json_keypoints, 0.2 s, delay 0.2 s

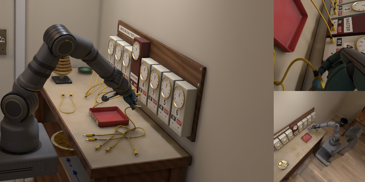R 549 122 106, 51 -21 -84, 46 89 6, 1, tips 14 27 90, 16 45 91, 6 38 53. Base. Camera -147 -1386 760, 39 86 -33, 92 -39 9
{"arm": {"points": [488.7, 146.5, 206.4, 544.5, 112.4, 105.2, 554.3, 131.4, 106.4], "thumb": [14.5, 27.3, 89.6], "index": [16.0, 44.8, 91.4], "middle": [5.7, 37.8, 52.6]}, "base": [0.0, 0.0, 0.000]}

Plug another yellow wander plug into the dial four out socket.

{"arm": {"points": [518.9, 217.7, 211.5, 575.4, 206.9, 105.8, 575.7, 226.9, 105.7], "thumb": [16.6, 44.4, 80.7], "index": [21.0, 25.9, 75.4], "middle": [5.7, 37.8, 52.7]}, "base": [0.0, -0.2, 0.000]}
